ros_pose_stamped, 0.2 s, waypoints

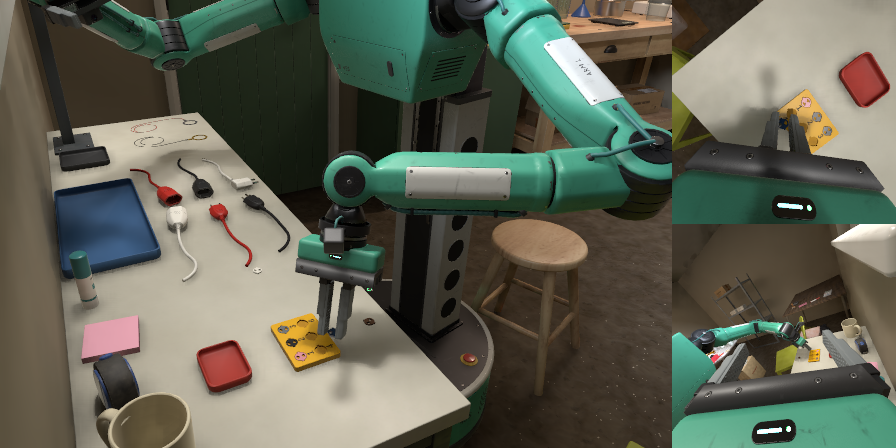R 625 -66 429, -17 98 -7, 94 14 -31, 110. L 540 395 46, 27 17 -95, 52 -85 0, 15. Camera 898 854 527, -55 -69 -48, -79 62 1
right_pose: {position: {x: 0.6248, y: -0.0661, z: 0.4287}, orientation: {x: -0.555, y: -0.477, z: -0.351, w: 0.584}}
right_gripper: {position: 0.1100}
left_pose: {position: {x: 0.5395, y: 0.3950, z: 0.0460}, orientation: {x: -0.950, y: -0.266, z: -0.156, w: 0.044}}
left_gripper: {position: 0.0149}

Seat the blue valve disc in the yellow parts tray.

right_pose: {position: {x: 0.6243, y: -0.0665, z: 0.4291}, orientation: {x: -0.555, y: -0.477, z: -0.352, w: 0.584}}
left_pose: {position: {x: 0.5534, y: 0.3915, z: 0.0398}, orientation: {x: -0.912, y: -0.376, z: -0.149, w: 0.062}}
left_gripper: {position: 0.0126}
